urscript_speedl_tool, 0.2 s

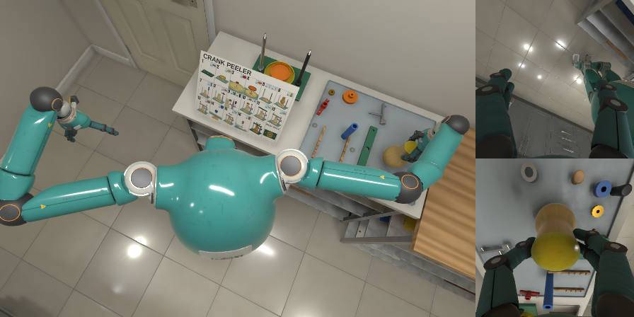R 697 1002 355, -1 100 1, -35 1 -94, 54, tips 0 -36 145, 12 35 146, -12 36 147. L -510 854 358, 0 100 0, 100 0 10, 126, tips 0 75 145, 12 -74 147, -12 -74 147. Base. Camera 1131, 0 95 30, 100 0 0

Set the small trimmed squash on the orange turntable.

speedl(in_tool([0.000, -0.002, -0.016, 0.00, 0.00, 0.00]), a=5) # right
rq_move(177) # right
set_thumb([0.000, 0.039, -0.015]) # right
set_index([0.000, -0.025, -0.008]) # right
set_middle([0.000, -0.028, -0.008]) # right
speedl(in_tool([0.000, 0.000, 0.000, 0.00, 0.00, 0.00]), a=5) # left
rq_move(0) # left
set_thumb([0.000, 0.000, 0.000]) # left
set_index([0.000, 0.000, 0.000]) # left
set_middle([0.000, 0.000, 0.000]) # left
set_base([0.000, 0.000, 0.00])
